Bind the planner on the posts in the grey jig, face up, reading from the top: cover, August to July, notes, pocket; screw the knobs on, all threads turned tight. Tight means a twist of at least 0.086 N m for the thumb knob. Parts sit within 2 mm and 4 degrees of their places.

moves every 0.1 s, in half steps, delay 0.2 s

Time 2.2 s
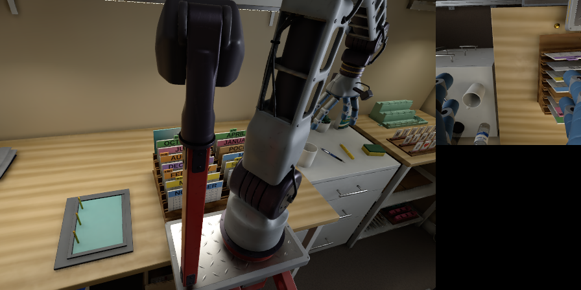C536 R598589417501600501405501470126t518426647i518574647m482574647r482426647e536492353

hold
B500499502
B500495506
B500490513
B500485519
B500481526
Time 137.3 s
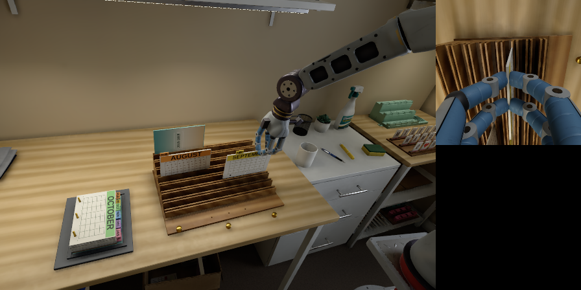C536 R550619418489599512529515406000t519494646i518506646m482507645r482494646e615504358

R396516443465534514500
R390520439461536517500
R390520439459536517500
R390520439459538519500
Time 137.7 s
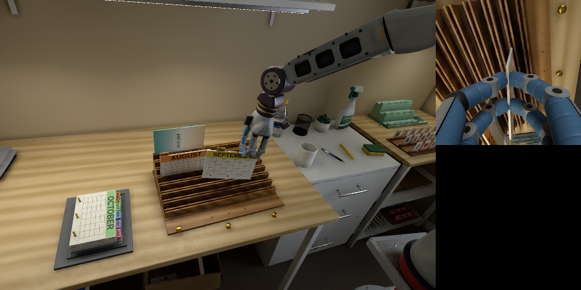C536 R530621406480598493507494400000t519494646i518506646m482507645r482494646e604511362

R388522439459538521500
R388522439459540523500
R390524439458540525500
R390524439458540525500
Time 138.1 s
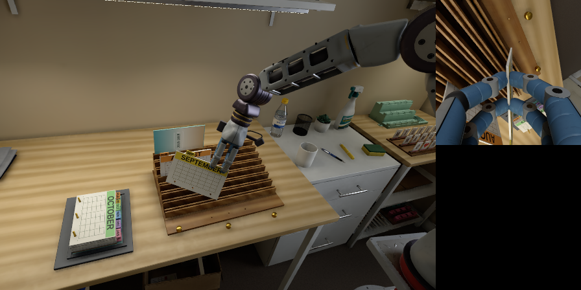C536 R502625390460587471480460410000t519494646i518506646m482507645r482494646e593519365

R388528441458540525500
R388528443458540527500
R388530445458542529500
R388530445458544527500
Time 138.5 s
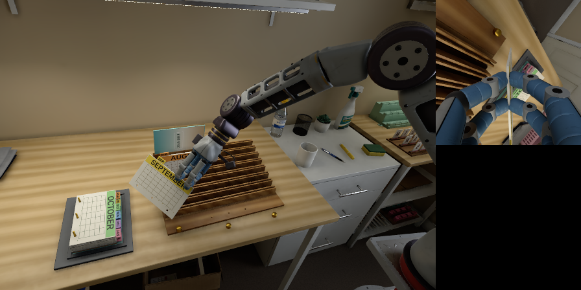C536 R477630377436566461467431436000t519494646i518506646m482507645r482494646e582529365

R388532443458544525500
R394530445460542525500
R402528450463538522500
R425520463471530518500
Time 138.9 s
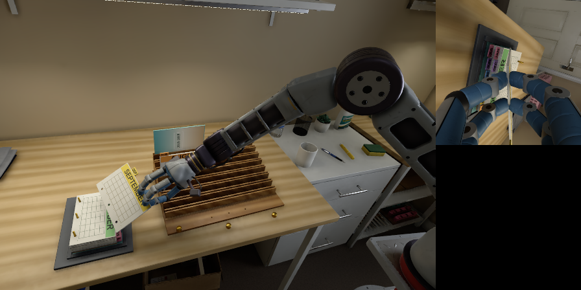C536 R452635365415541468467410472000t519494646i518506646m482507645r482494646e568543360

R450514473481522513500
R475508486490512507500
hold
hold
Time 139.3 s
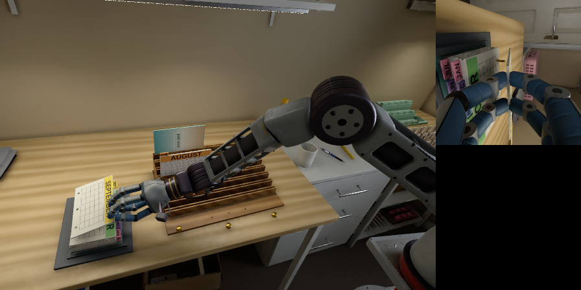C536 R441638359407528476473404491000t519494646i518506646m482507645r482494646e561552354

hold
R500506500500502502500
R502512500
R502514500500502502500
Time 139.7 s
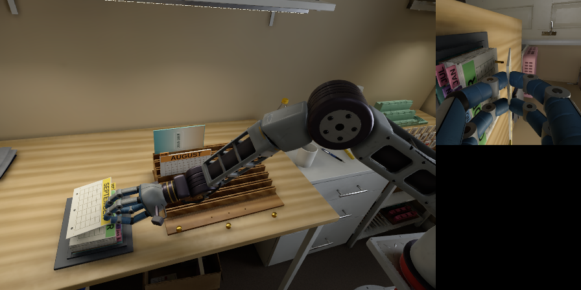C536 R440638359407528477473404492000t519494646i518506646m482507645r482494646e561552354

R500512500
R500514498
R500514500
R500514502
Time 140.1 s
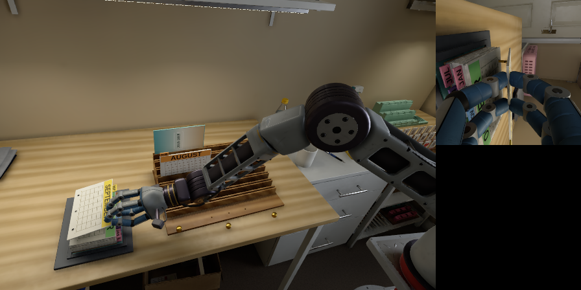C536 R440641359406527478474404492000t519494646i518506646m482507645r482494646e560555354

R500514502
R500508500
hold
hold
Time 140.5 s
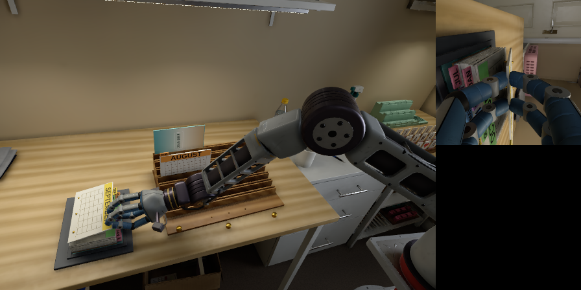C536 R440644359406527478474404492000t519494646i518506646m482507645r482495646e559557354

hold
Rt500515492i500476487m500478488r500523487
Rt500500499i500499500m500499500r500501500
Rt500499500i500501500m500501500r500499500
hold
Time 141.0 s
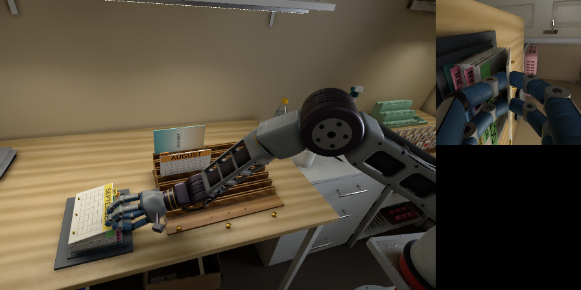C536 R440644359406527478474404492000t519493646i518507647m482507646r482494646e559557354

Rt500500499i500500499m500500499r500500499
Ri500500499m500500499
Rt500496499i500504499m500504499r500496499
Rt500494501i500506500m500506500r500493500
Rm500505501r500494500
Rt500498501i500503500m500502501r500497500
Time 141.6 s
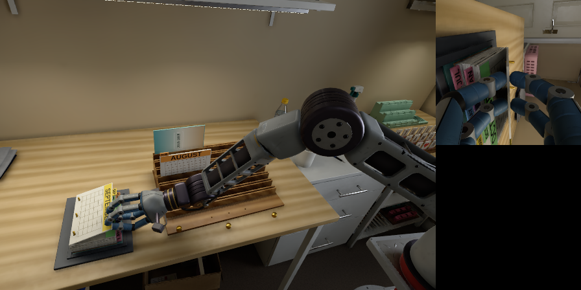C536 R440644359406527478474404492008t519488646i518512646m482512645r482489646e559557354

R510498503
R528496506
R543488513504496498500
R549476521508490495500
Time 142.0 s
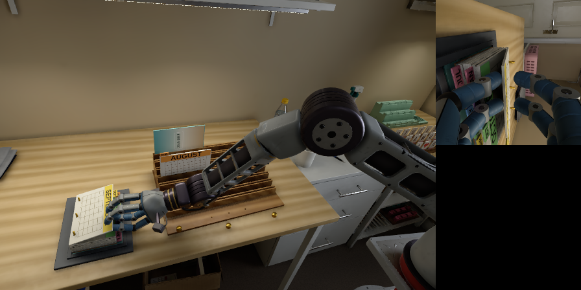C536 R443644360406527478474404492013t519486647i518514646m482514646r482486646e560555355

R554464534518482493500i500499500
R555460546533470488500
R554460559541462483500
R554462561545458479500
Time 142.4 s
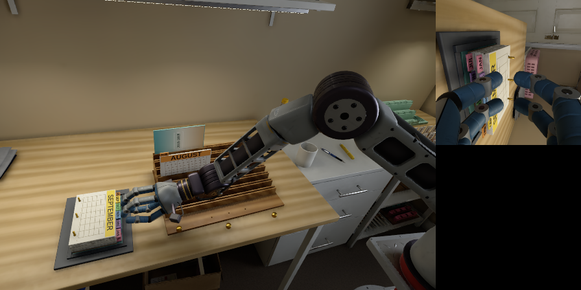C536 R453639365410533472472406479012t519486647i518514646m482514646r482486646e568544360

R554462561547458479500
R552462561547460479500
R552464561547460477500
R550462559547460477500
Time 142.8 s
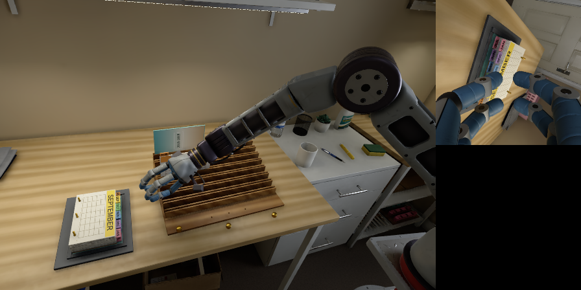C536 R466631377426556463472424442012t519486647i518514646m482514646r482486646e577535366

R550464559547460477500
R550464557547460477500
R550462559546462475500
R548460557548464475500
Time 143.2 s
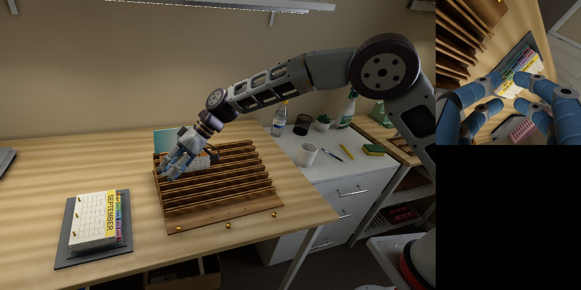C536 R479623392450581469486458411012t519486647i518514646m482514646r482486646e583530367

R546466557548462475500
R546472555546462473500
R542482557544464473500
R538490556542466475500
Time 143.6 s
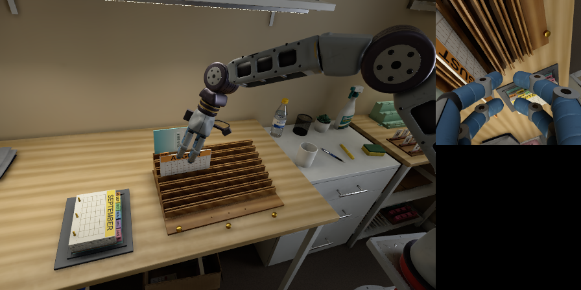C536 R489616403470594487504488401012t519486647i518514646m482514646r482486646e585526365

R531502546537470478500
R520510533525478482500
R509512519515488489500
hold
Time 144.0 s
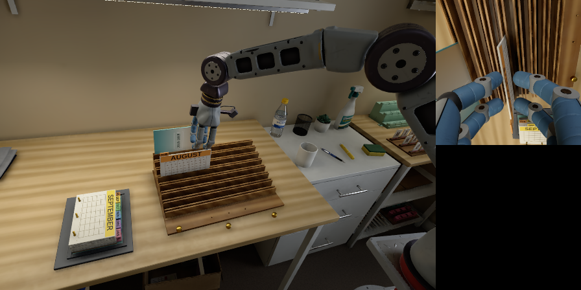C536 R497615414487599509527513405012t519486647i518514646m482514646r482486646e584527364

R500502500502498500500
hold
hold
R500514498
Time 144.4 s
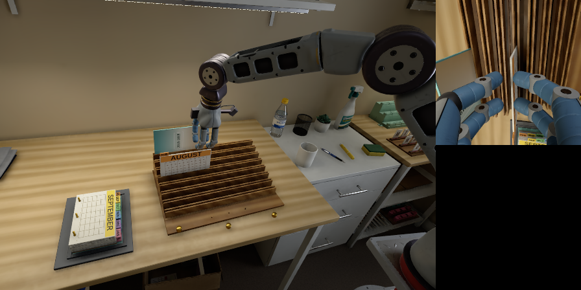C536 R498617416489599513531516406012t519486647i518514646m482514646r482486646e584527364

R500528496
R500532496
R502526498
R502522498
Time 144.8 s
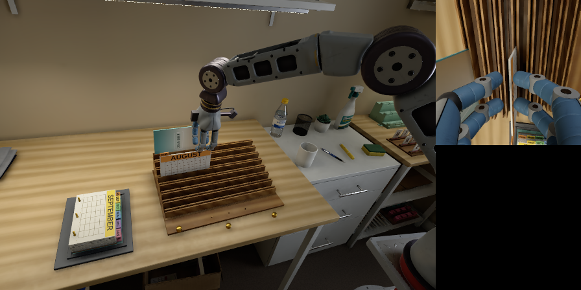C536 R498620416489599513531516406012t519486647i518514646m482514646r482486646e583528364

R500518500t500502500m500499500
R500512500t500505500i500496500m500496500r500504500
R500504500
Rt500505500i500496500m500496500
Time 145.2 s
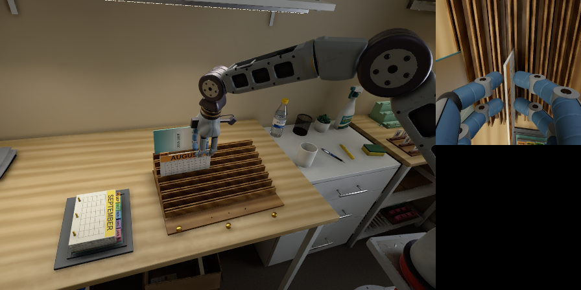C536 R498625415489599513531516406009t519488647i518513646m482513646r482486646e582529364

Rt500505500i500496500m500495500r500504500
Rt500505500i500496500r500504500
Rt500500499i500501500m500499500
Rt500499499i500501500m500501499r500504500
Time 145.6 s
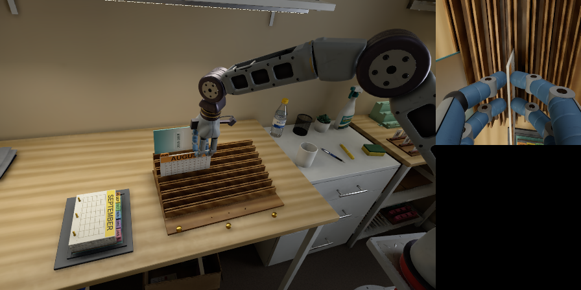C536 R498625415489599513531516406001t519493647i518509647m482509647r482490646e582529364

Rt500503499i500498499m500497499r500501500
Rt500515494i500481491m500480491r500516492
Rt500526486i500466479m500465479r500531479
Rt500531479i500459469m500458468r500539469
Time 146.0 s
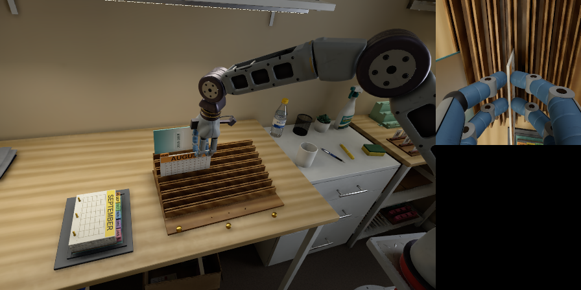C536 R498625415489599513531516406000t519493647i518509646m482509647r482493646e582529364

R500498500i500460470
R500486500r500538471
R500470500m500460470
R500454502
